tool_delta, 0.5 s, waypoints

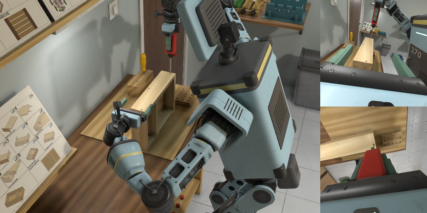R 50 893 1744, 0 100 1, 38 -1 93, 42. L -89 974 1381, 38 0 92, 92 0 -38, 105. Base. Camera 1281, 0 58 81, 100 0 0

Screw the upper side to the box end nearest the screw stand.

R502501518501499501490 L500499501500500499500
